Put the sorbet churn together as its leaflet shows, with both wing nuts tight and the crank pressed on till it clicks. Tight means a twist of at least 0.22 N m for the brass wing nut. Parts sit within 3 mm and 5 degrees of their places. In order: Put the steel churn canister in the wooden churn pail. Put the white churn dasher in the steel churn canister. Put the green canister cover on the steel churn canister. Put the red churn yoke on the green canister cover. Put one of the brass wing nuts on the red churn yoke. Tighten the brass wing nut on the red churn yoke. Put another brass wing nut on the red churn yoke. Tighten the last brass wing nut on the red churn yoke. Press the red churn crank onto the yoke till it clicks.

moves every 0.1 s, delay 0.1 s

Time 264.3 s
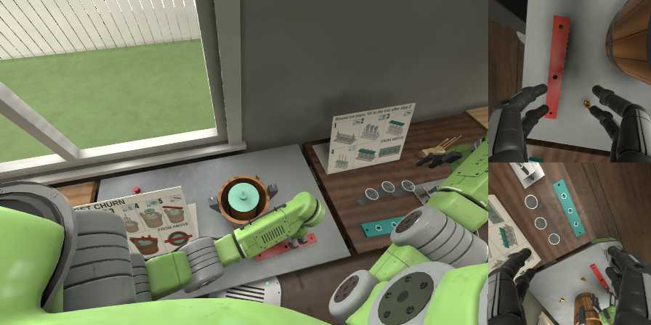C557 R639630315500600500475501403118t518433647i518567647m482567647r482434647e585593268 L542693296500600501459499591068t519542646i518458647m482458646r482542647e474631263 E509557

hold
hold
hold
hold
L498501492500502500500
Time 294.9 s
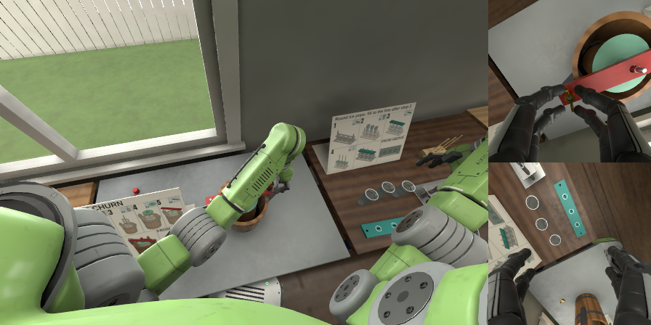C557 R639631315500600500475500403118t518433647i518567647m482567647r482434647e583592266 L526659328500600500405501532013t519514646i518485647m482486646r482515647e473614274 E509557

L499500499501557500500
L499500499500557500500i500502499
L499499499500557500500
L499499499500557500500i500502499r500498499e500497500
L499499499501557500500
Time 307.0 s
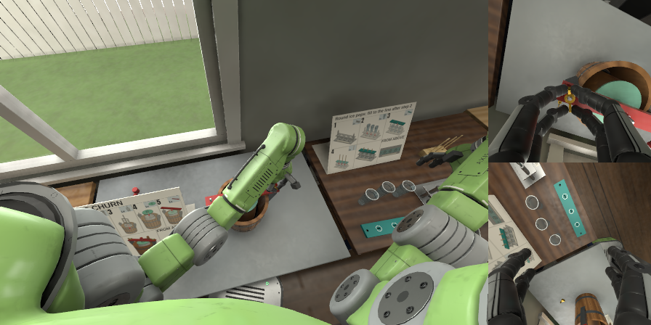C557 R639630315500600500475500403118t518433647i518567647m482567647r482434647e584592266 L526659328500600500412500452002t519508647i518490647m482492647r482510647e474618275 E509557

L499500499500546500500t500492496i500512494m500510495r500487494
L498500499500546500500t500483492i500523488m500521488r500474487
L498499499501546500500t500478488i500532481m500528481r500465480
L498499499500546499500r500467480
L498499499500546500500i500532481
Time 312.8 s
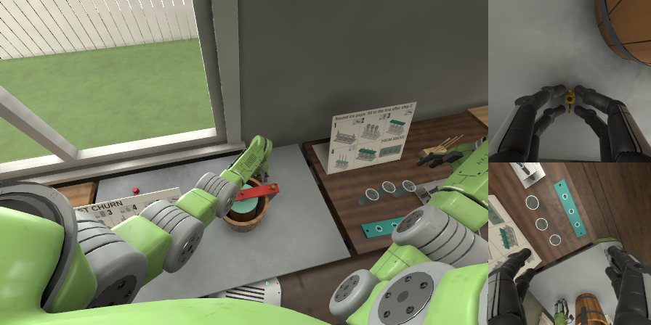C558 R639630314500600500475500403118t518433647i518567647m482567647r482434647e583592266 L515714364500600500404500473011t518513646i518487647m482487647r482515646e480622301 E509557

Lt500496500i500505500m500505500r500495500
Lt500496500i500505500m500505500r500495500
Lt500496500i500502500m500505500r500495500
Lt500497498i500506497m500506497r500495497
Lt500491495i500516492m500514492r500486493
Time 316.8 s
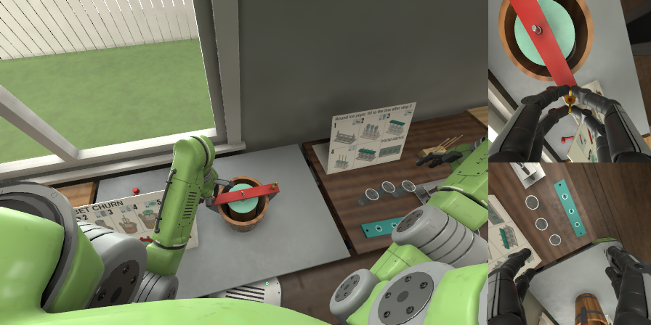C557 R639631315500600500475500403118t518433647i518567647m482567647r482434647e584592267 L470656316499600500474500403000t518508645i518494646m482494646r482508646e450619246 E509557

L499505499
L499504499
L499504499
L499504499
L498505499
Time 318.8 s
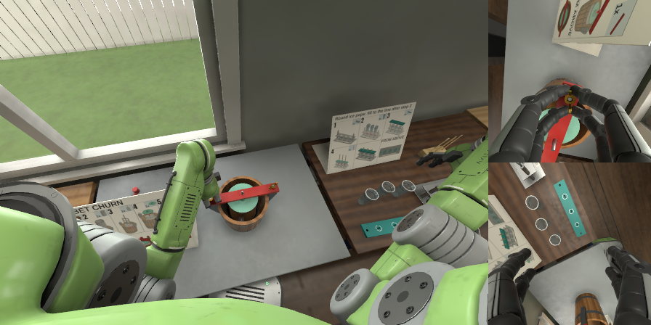C557 R639630315500600500475500403118t518433647i518567647m482567647r482434647e584592267 L470659316499600500464499593000t518508645i518493646m482494646r482508645e449617244 E509557

L499500500499558500500e500501501
L499500500500557500500e500501501
L499500500500557500500e500501500
L499500500500553500500
L499500500500534500500
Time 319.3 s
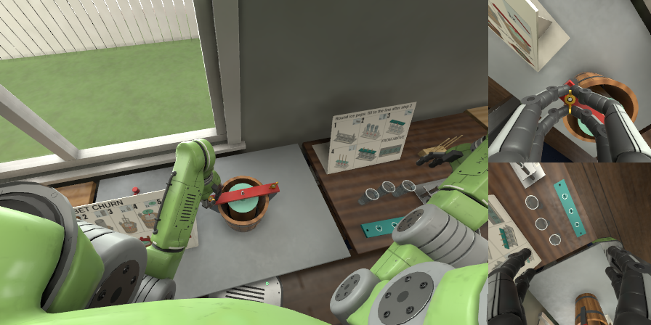C557 R639630315500600500475500403118t518433647i518567647m482567647r482434647e584592267 L470659316499600500562500578000t518507645i518493646m482494646r482508645e449617244 E509557

L499500500500513500500
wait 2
Lt500489495i500518492m500517492r500483492
L499498500t500496499i500506498m500506498r500494498
L499493500500498500500t500501500i500499500m500499500r500501500
L499488500500496500500t500501500
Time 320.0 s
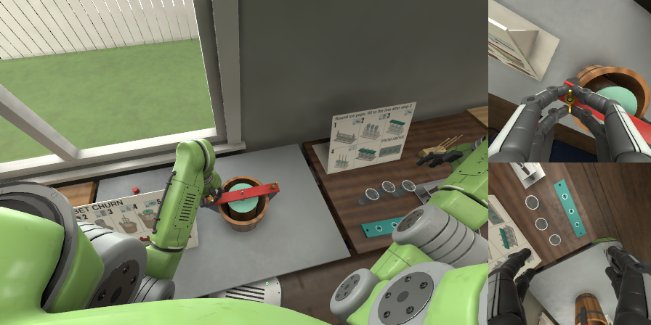C557 R639630315500600500475500403118t518433647i518567647m482567647r482434647e584592267 L470659316499600500577501564000t518508646i518493647m482493646r482508646e449615244 E509557

L500487500501491499500t500501499i500499499m500499499r500501499
L499491499500483499500t500502500i500499499m500499499r500503500
L499496498500469499500i500496500m500497500
L499498499500457500500t500503500i500495500m500495500r500503500
L499500499500450500500t500503501r500502501
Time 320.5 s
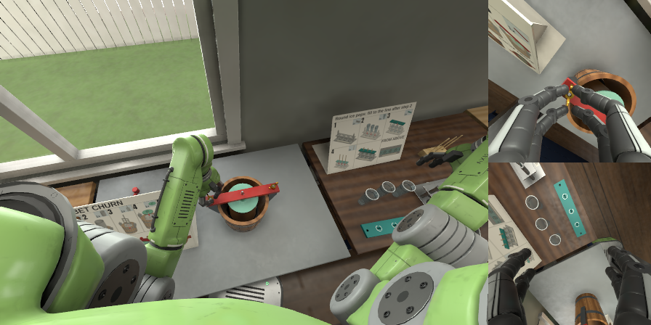C557 R639630315500600500475500403118t518433647i518567647m482567647r482434647e584592267 L470654316500600500557500582005t518511646i518490646m482490646r482511646e450615245 E509557

L499500499500449500500r500502501
L499500499500449500500m500499501
L499500499500449500500m500499501e500501502
L499500499500449499500e500497500
L499500499500449499500
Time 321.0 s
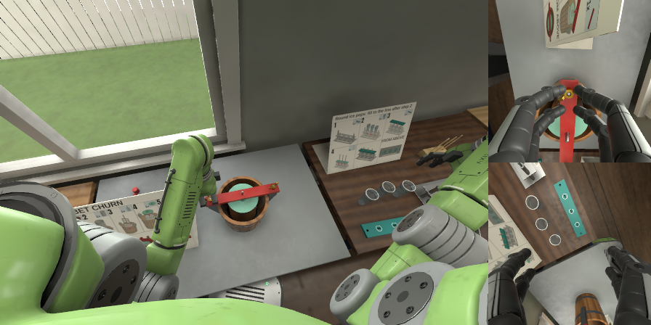C557 R639630315500600500475500403118t518433647i518567647m482567647r482434647e584592267 L470655316500600500469500595011t518514647i518487646m482486647r482514647e450619246 E509557

L499500499500449500500e500500501
L499499499500449500500e500497501
L499500499500449500500
L499500499500449500500e500500501
L499500499500449500500e500497500
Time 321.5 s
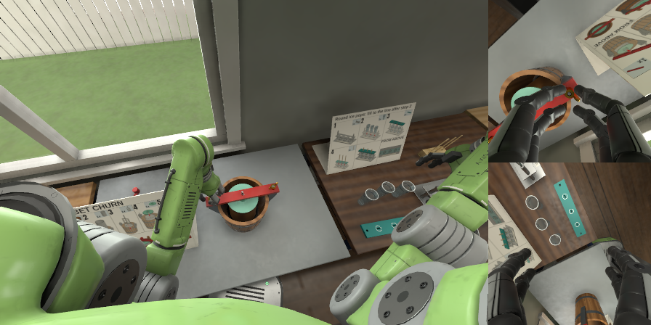C557 R639631315500600500475500403118t518433647i518567647m482567647r482434647e584592267 L470655316500600500405500532011t518514647i518486646m482486647r482514647e450620246 E509557

L499500499500449499500e500497500
L499499499500449499500
L499499499500452500500e500501501
L499500499500470500500
L499500499500489500500
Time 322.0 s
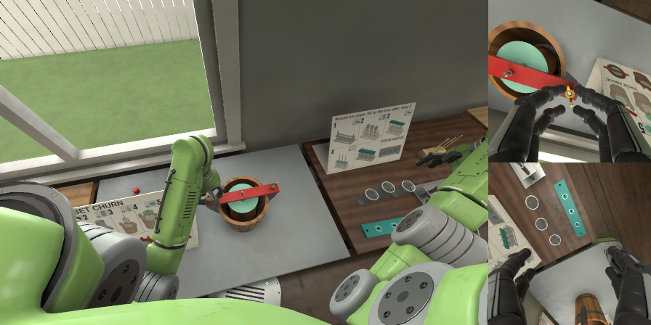C557 R639631315500600500475500403118t518433647i518567647m482567647r482434647e584592267 L470655316500600500417500444011t518514647i518486646m482486647r482514647e450619246 E509557

hold
hold
L499507499500499500500e500502498
L498513499500502500500e499503497
L498511499500522499500
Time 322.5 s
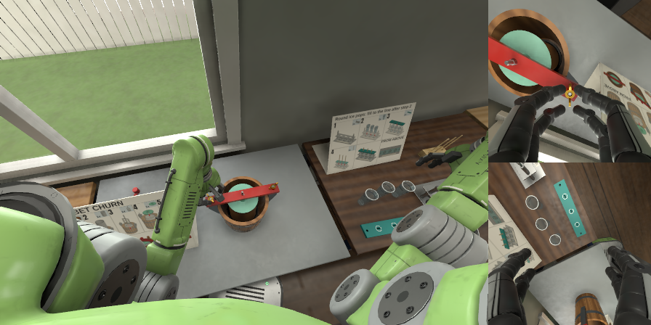C557 R639631315500600500475500403118t518433647i518567647m482567647r482434647e584592267 L470656316500600500424500435011t518514647i518486646m482486647r482514647e450619246 E509557

L499504499500544499500
L499500499501555500500
L499499499501557500500e499494498
L499500499500557500500e500498500
L499500499500557500500i500501501e500500501
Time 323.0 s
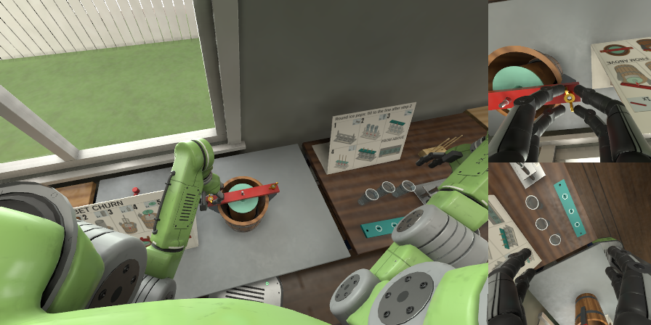C557 R639630315500600500475500403118t518433647i518567647m482567647r482434647e584592267 L470659316500600500400500503013t518514647i518485646m482486647r482515647e449617244 E509557

L499500499500557500500i500501500r500499499e500500500
L499500499500557500500i500502500e500501500
L498499499500558500500r500498499e500501500
L498499499500558500500e500501500
L499500499501557500500e500500500
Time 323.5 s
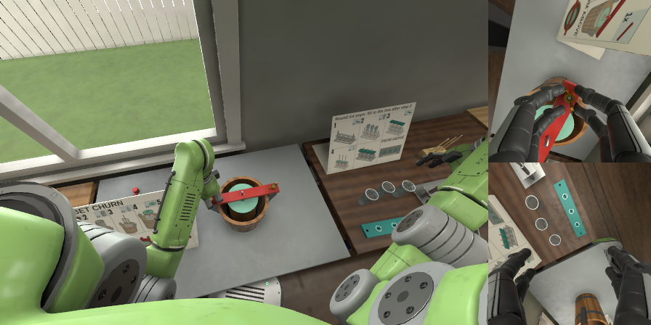C557 R639631315500600500475500403118t518433647i518567647m482567647r482434647e584592267 L470659316500600500452500588013t518514647i518485647m482486647r482515647e449617244 E509557

L499500499501557500500i500503499e500500500
L499499499500557500500e500500500
L499499499500557500500i500504499r500498500e500500501
L499500499500558500500e500501501
L498499499500553500500e500500501
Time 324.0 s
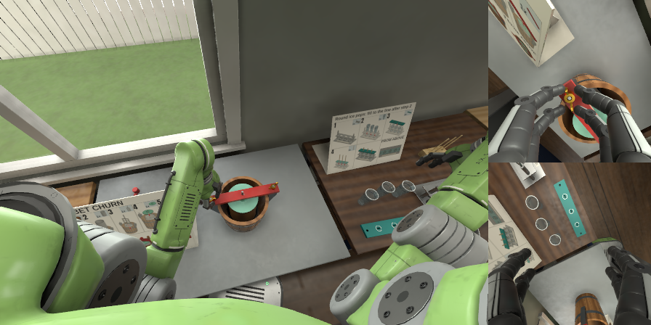C557 R639630315500600500475500403118t518433647i518567647m482567647r482434647e584592267 L470659316500600500552500586013t518514647i518485647m482486647r482515647e449617244 E509557

L499492499500526500500i500503499
L499486499500495499500r500497499e501497504
L499489499500468499500
L499496500500451500500i500499500r500501500
L499500499500444500500
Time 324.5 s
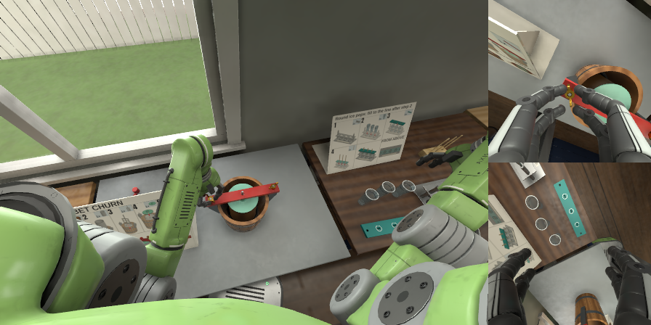C557 R639630315500600500475500403118t518433647i518567647m482567647r482434647e584592267 L470654316501600500571499570010t518514647i518488646m482486647r482512646e450617245 E509557

L499500499500443500500e500502502
L499500499500443500500i500499500e500497500
L499500499500443500500i500499500
L499500499500443500500e500500501
L499499499500443500500
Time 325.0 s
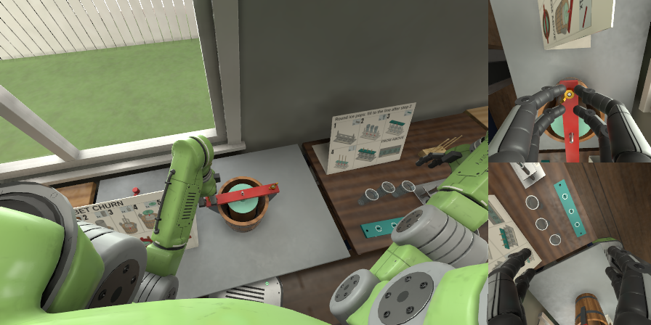C557 R639631315500600500475500403118t518433647i518567647m482567647r482434647e584592267 L470655315500600500476500597011t518514647i518486646m482486647r482514646e450620246 E509557

L499500499500443500500e500498501
L499500500500443499500e500498500
L499500499500443499500e500498500
L499499499500443500500e500500501
L499499499500443500500e500500501
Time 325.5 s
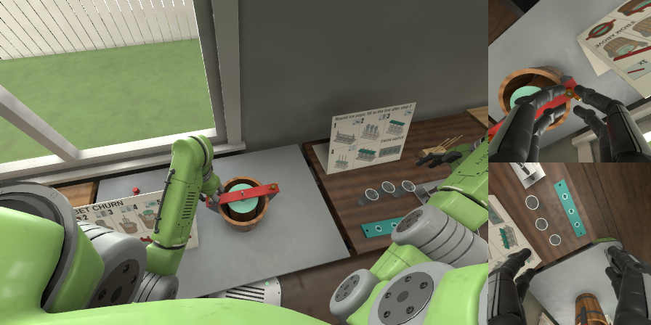C557 R639631315500600500475500403118t518433647i518567647m482567647r482434647e584592267 L470655316500600500404500528012t518514647i518486646m482486647r482514646e450619246 E509557

L499500499500443500500e500499500
L498500499500443500500e500499500
L499500499500447499500
L499500499500466499500e500501500
L499500499500487500500
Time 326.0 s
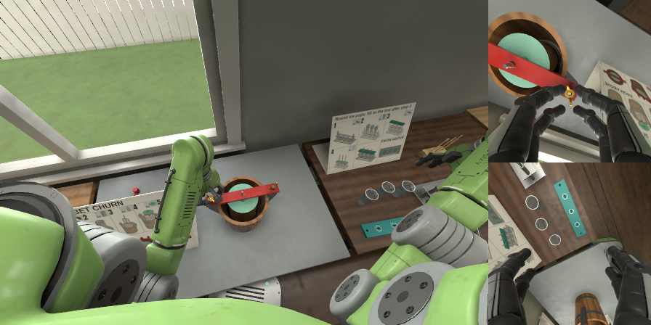C557 R639631315500600500475500403118t518433647i518567647m482567647r482434647e584592267 L470655316500600500426500433012t518514647i518486646m482486647r482514646e450620246 E509557

hold
hold
L499507499500502500500
L499513499500507500500
L499510499500526500500
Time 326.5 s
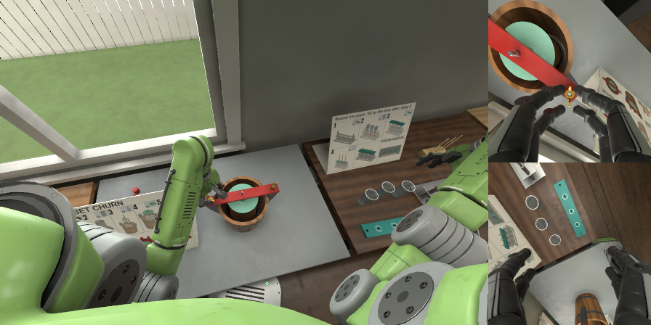C557 R639631315500600500475500403118t518433647i518567647m482567647r482434647e584592267 L470656315500600500433500425012t518514647i518486646m482486647r482514646e450620246 E509557

L499504499500546500500
L499500499500555499500
L499499499501557499500
L499500499501557500500r500499500e499495498
L499500499500557500500e500499500
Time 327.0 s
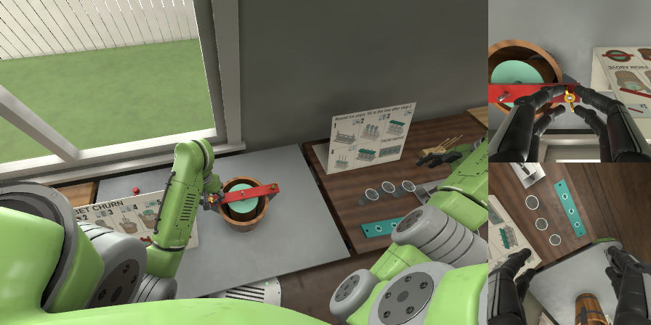C557 R639631315500600500475500403118t518433647i518567647m482567647r482434647e584592267 L470659315500600500400500493013t518514647i518485647m482486647r482515647e449618244 E509557

L498500499500557500500i500502500r500498500e500500501
L498499500500557500500e500501500
L499500499500557500500r500497499e500501501
L499500499500557500500i500503499e500501500
L499500499500558500500e500500500
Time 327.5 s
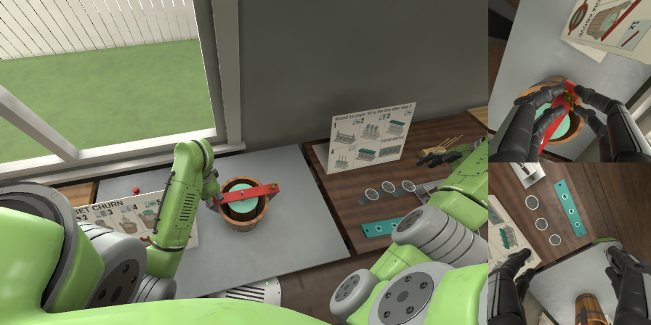C557 R639631315500600500475500403118t518433647i518567647m482567647r482434647e584592267 L470659316500600500443500582013t518514647i518484647m482486647r482515647e449617244 E509557

L499499499501558500500i500503499e500500500
L499499499501557500500i500503499e500500500
L498500499500557500500e500500500
L498500499500557500500r500498499e500500501
L499498499500552500500i500503499e500500501
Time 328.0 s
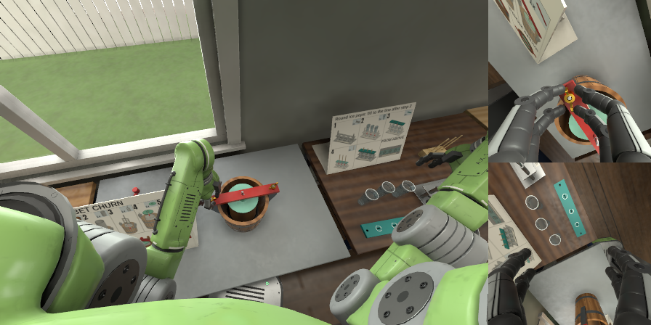C557 R639631315500600500475500403118t518433647i518567647m482567647r482434647e584592267 L470659316500600500543500590012t518514647i518486647m482486647r482514647e449617244 E509557

L499492499500526500500
L499486499500496500500
L499489499500468500500
L499496499500451499500i500499500r500501500
L499499500500444499500
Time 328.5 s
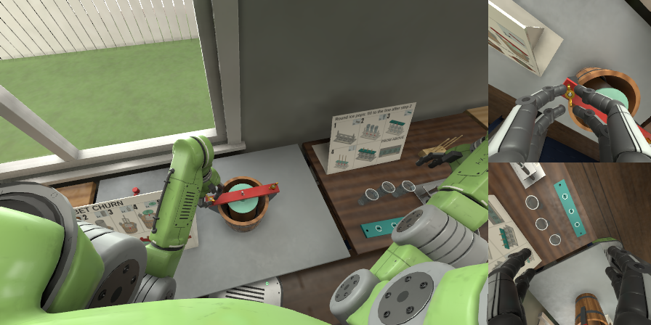C557 R639631315500600500475500403118t518433647i518567647m482567647r482434647e584592267 L470655315500600500563500577010t518514647i518488646m482486647r482513646e450616245 E509557

L499500500500443500500e501504502
L499500499500443500500e500499501
L499500498500443500500e500499500
L499500499500443500500e500500501
L499500499500443500500e500499501
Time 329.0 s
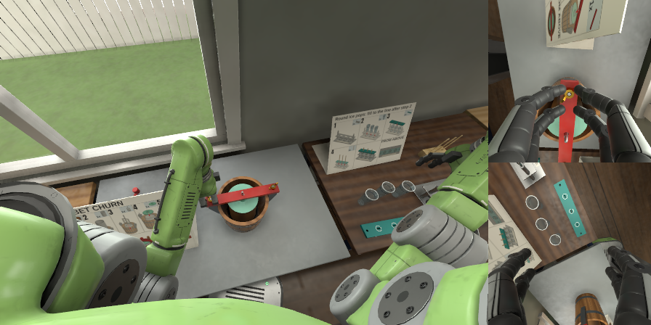C557 R639631315500600500475500403118t518433647i518567647m482567647r482434647e584592267 L470655315500600500466500594011t518514647i518487646m482486647r482514646e450619245 E509557

L499500499500444500500
L499500499500443500500e500500501
L499499500500443499500e500497500
L499500499500443499500e500498500
L499500499500443500500
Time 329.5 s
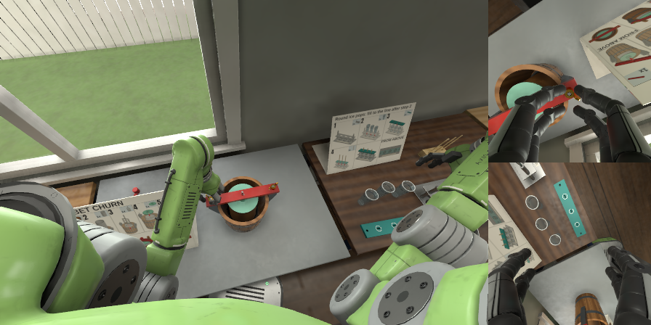C557 R639631315500600500475500403118t518433647i518567647m482567647r482434647e584592267 L470655316500600500402500518011t518514647i518487646m482486647r482514646e450619246 E509557

L499500499500443500500e500501501
L499499499500443500500e500498500
L498499499500447500500e500498500
L499500499500466499500
L499500499500487499500
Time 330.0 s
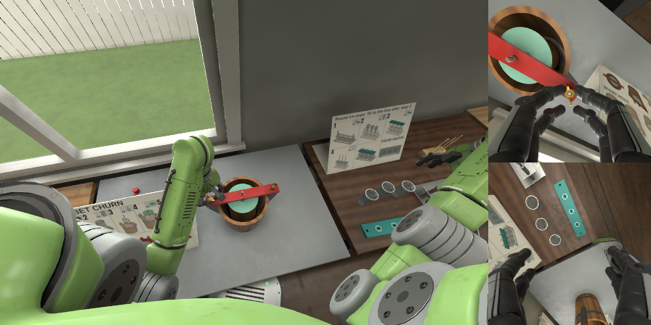C557 R639631315500600500475500403118t518433647i518567647m482567647r482434647e584592267 L470655316500600500433500426011t518514647i518487646m482486647r482514646e450619246 E509557

hold
hold
L499508499500502500500
L499514498500507500500
L500511498500525500500
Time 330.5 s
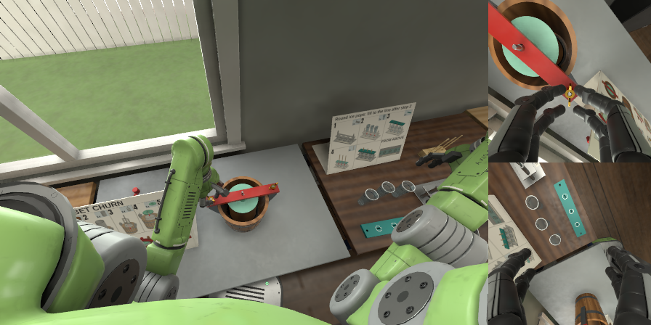C557 R639631315500600500475500403118t518433647i518567647m482567647r482434647e584592267 L470656316500600500441500419011t518514647i518487646m482486647r482514646e450620246 E509557

L499504499500545500500
L499500499500555500500e499487496
L499500499501557500500
L499500499501557499500r500499500e500495498
L499500499500557499500i500501500e500500500
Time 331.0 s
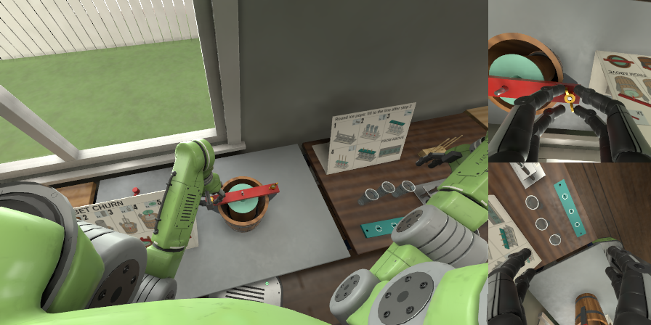C557 R639631315500600500475500403118t518433647i518567647m482567647r482434647e584592267 L470659315500600500402500482012t518514647i518485647m482486647r482515646e449618244 E509557

L499500499500557500500r500498500e500501501
L499500500500557500500e500500501
L499500499500557500500e500500500
L499499499501557500500e500500500
L499499499501558500500i500502500r500497500e500501500
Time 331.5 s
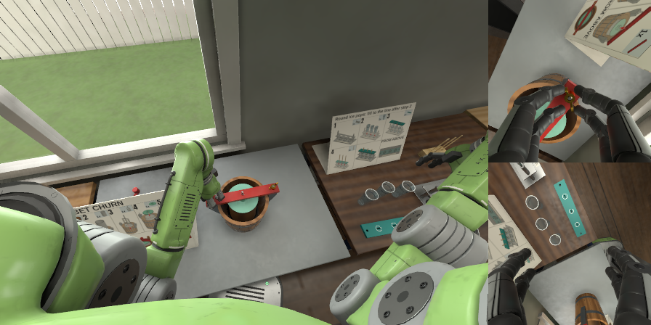C557 R639631315500600500475500403118t518433647i518567647m482567647r482434647e584592267 L470659315501600499434501575013t518514647i518485647m482486647r482515647e450617244 E509557

L499500499500558500500e500500500
L499500499500557500500e500500501
L499500499500557500500i500502499r500497499e500500500
L499500499501557500500i500502499e500501500
L499498499501552500500e500501500
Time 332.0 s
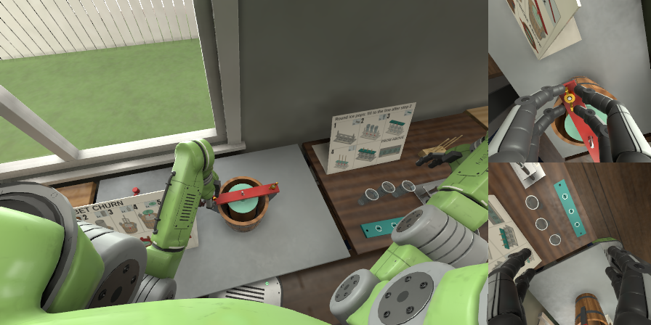C557 R639631315500600500475500403118t518433647i518567647m482567647r482434647e584592267 L470659315500600500532500595012t518514647i518486647m482486647r482514647e449617244 E509557

L499492499500526500500r500498499
L499486499500496500500i500502499
L499489499500468500500
L499496499500451500500i500501500r500501500
L499500499500444499500i500499500
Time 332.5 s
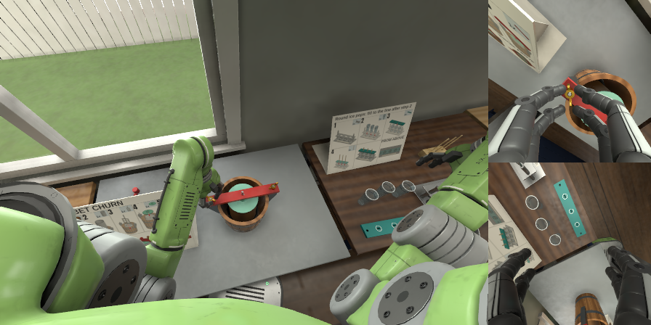C557 R639630315500600500475500403118t518433647i518567647m482567647r482434647e584592267 L470655315500600500555500584011t518514647i518487646m482486647r482512646e450617245 E509557

L499500500500443500500e501504502
L499499500500443500500e500498501
L499500499500443500500e500498500
L499500498500443500500
L499500498500443499500e500501501
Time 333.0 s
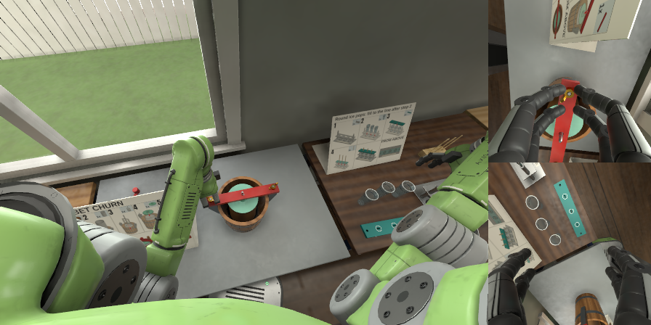C557 R639631315500600500475500403118t518433647i518567647m482567647r482434647e584592267 L470655316500600500456500590011t518514647i518486646m482486647r482514647e450619245 E509557

L499499499500443499500
L498500499499443500500e500499501
L499500500499443500500e500498501
L499500500500443500500e500498500
L499499499500443500500e500500500
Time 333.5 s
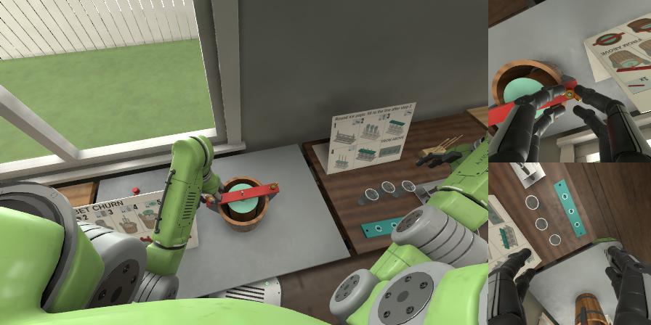C557 R639631315500600500475500403118t518433647i518567647m482567647r482434647e584592267 L470656315500600500400500507012t518514647i518486646m482486647r482514647e450619246 E509557

L499499499500443500500e500499500
L499500499500443500500e500499500
L499500499500447500500e500499499
L499500499500466500500
hold
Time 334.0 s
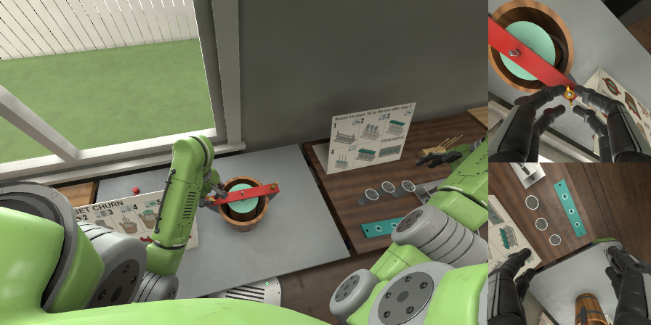C557 R639631315500600500475500403118t518433647i518567647m482567647r482434647e584592267 L470655315500600500442500419012t518514647i518486646m482486647r482514647e450619246 E509557

hold
hold
L498507499
L498514499501505500500
L499511499501524500500
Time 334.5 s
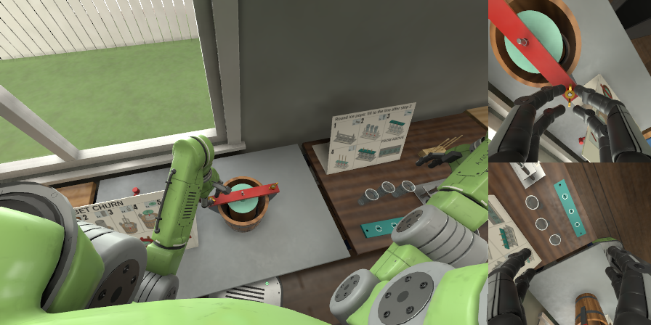C557 R639631315500600500475500403118t518433647i518567647m482567647r482434647e584592267 L470657315500600500451500413012t518514647i518486646m482486647r482514647e450620246 E509557

L499504499500545500500
L499500499500555500500
L499499499500557500500
L499499499500557500500e500494498
L499500499500557500500
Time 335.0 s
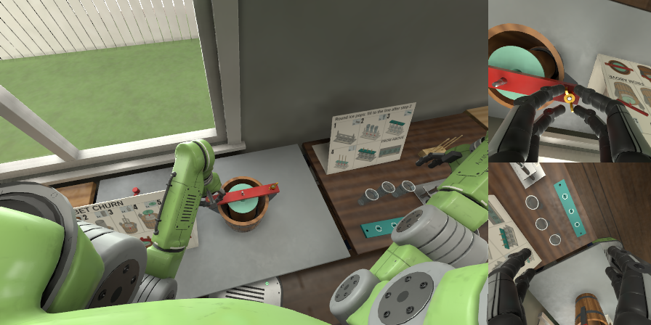C557 R639631315500600500475500403118t518433647i518567647m482567647r482434647e584592267 L470659316500600500405500470013t518514647i518485646m482486647r482515647e449618244 E509557

L499500499500557500500e500499500
L499499499500557500500e500501500
L499499499500557500500i500502501e500502501
L499499499500557500500e500501500
L499500499500557500500i500503500r500498500e500500500
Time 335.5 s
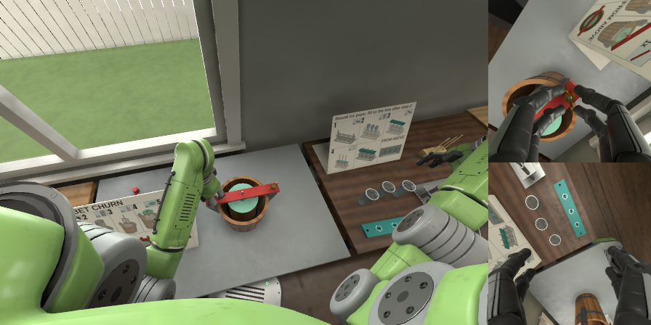C557 R639630315500600500475500403118t518433647i518567647m482567647r482434647e584592267 L470659315500600500426500567013t518514647i518484647m482486647r482515647e449617244 E509557

L498500499500558500500i500503499r500497499e500499500
L498500499500558500500e500500500
L499500499500557500500i500503499e500500500
L499500499500557500500i500503499e500500500
L499498499500552500500e500502501
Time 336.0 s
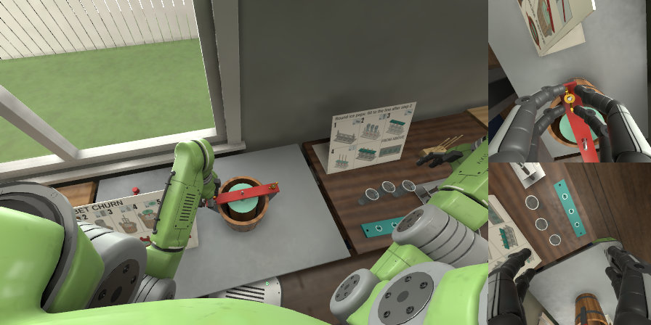C557 R639630315500600500475500403118t518433647i518567647m482567647r482434647e584592267 L470659316500600500521500598012t518514647i518486647m482486647r482514647e449617244 E509557

L499492499500526500500i500503498
L499486499501496500500
L499489499501468499500
L499496499500451499500i500499500r500501500
L499500499499444500500i500498501
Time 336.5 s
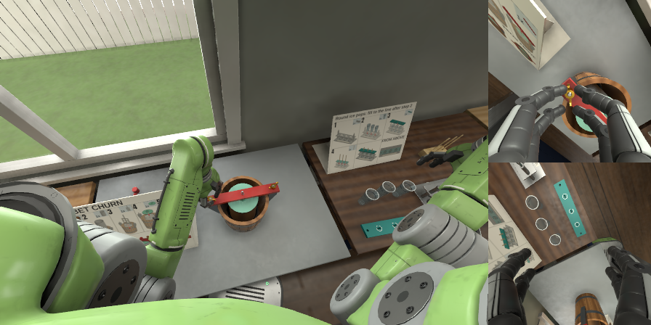C557 R639630315500600500475500403118t518433647i518567647m482567647r482434647e584592267 L470655315500600501544499590010t518514647i518488645m482486647r482513646e449616244 E509557

L499500500500443500500e501501503
L499500500500443500500
L499500499500443499500e500500501
L499500499500443499500
L499499498500443500500e500499500
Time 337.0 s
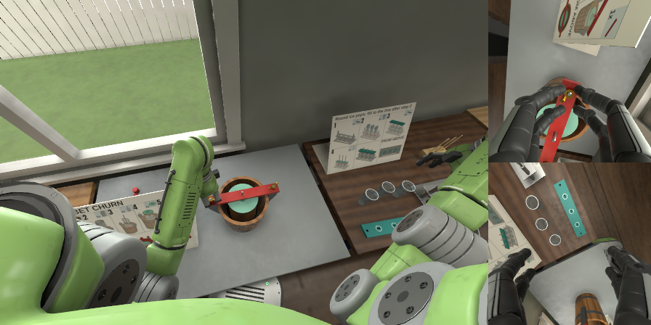C557 R639631315500600500475500403118t518433647i518567647m482567647r482434647e584592267 L470655316500600500445500583011t518514647i518487646m482486647r482514646e450620245 E509557

L499500499500443500500e500497500
L499500499500444500500
L499500499500443500500e500500501
L499499499500443499500e500498500
L499499499500443499500e500498500
